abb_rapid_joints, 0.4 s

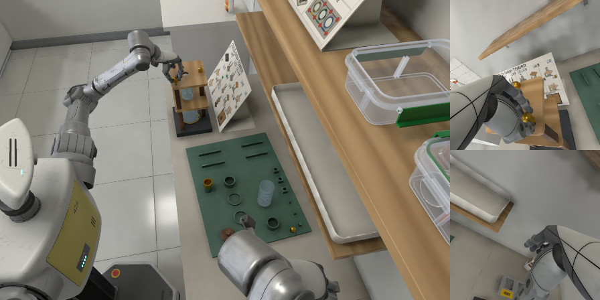R joints 92 58 -47 87 -107 96 -135, 658 -170 529, 0 0 -100, 100 0 0, 104, tips 9 -10 133, 25 112 135, 7 113 135, -11 113 131. L joints -32 64 61 120 63 -91 32, 308 732 350, 3 -1 -100, -78 -62 -2, 14, tips 16 -35 134, 26 -65 136, 6 -65 135, -11 -47 60. Torso joints 796. Base. Camera 510 -342 1200, 1 62 -78, 100 -1 0
T_ROB_R: MoveAbsJ [92.4,58.0,-47.5,86.6,-106.6,96.3,-135.1], vmax, fine, tool0;
T_ROB_R: g_MoveTo 103.7;
T_ROB_R: Set_thumb [8.8,-9.9,133.1];
T_ROB_R: Set_index [24.9,112.2,134.9];
T_ROB_R: Set_middle [6.5,112.7,135.3];
T_ROB_R: Set_ring [-11.4,113.1,131.3];
T_ROB_L: MoveAbsJ [-32.2,63.5,61.3,119.9,63.0,-91.4,32.0], vmax, fine, tool0;
T_ROB_L: g_MoveTo 13.7;
T_ROB_L: Set_thumb [16.0,-34.9,134.0];
T_ROB_L: Set_index [26.0,-64.6,135.7];
T_ROB_L: Set_middle [6.1,-65.1,134.8];
T_ROB_L: Set_ring [-10.8,-47.0,60.2];
Set_torso [796.1];
Set_base [0.0,0.0,0.0];

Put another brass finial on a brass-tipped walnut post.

T_ROB_L: MoveAbsJ [-32.1,62.0,60.1,120.2,62.2,-90.3,31.8], vmax, fine, tool0;
T_ROB_L: g_MoveTo 0.0;
T_ROB_L: Set_thumb [16.0,-47.7,130.8];
T_ROB_L: Set_index [24.4,-57.0,133.5];
T_ROB_L: Set_middle [6.7,-60.6,133.0];
T_ROB_L: Set_ring [-10.8,-46.3,60.3];
Set_base [-0.1,0.2,0.0];
